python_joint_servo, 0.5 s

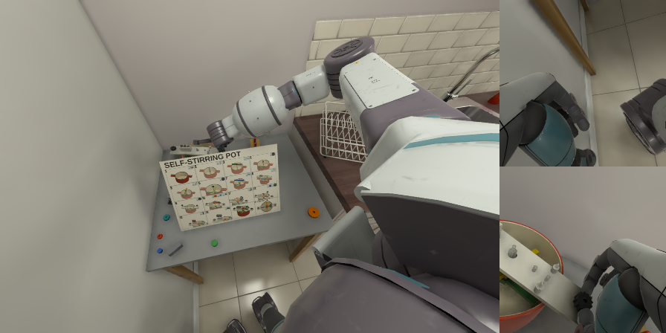R joints 96 49 -119 105 36 -68 111, 690 -299 889, 3 -2 -100, 84 -53 4, 8, tips 21 38 133, 29 76 136, 9 55 87. L joints -37 18 -9 114 2 -55 19, 79 221 561, -45 -1 -89, -89 0 45, 30, tips 21 -33 153, 30 -83 154, 6 -83 155. Torso joints 557. Base. Head -36 51. Camera 105 -45 1531, 51 -37 -78, -59 -81 0
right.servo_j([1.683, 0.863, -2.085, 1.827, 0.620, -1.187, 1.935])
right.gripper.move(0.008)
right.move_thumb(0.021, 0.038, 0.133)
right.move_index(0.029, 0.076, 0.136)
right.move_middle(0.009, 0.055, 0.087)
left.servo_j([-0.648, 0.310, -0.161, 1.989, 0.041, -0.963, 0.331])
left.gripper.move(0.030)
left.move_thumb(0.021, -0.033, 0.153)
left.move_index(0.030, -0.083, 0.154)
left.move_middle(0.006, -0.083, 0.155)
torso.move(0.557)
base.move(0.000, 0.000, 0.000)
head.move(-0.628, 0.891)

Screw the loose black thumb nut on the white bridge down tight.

right.servo_j([1.683, 0.862, -2.085, 1.827, 0.620, -1.188, 1.935])
right.gripper.move(0.014)
right.move_thumb(0.022, 0.034, 0.133)
right.move_index(0.029, 0.081, 0.136)
left.move_index(0.030, -0.084, 0.155)
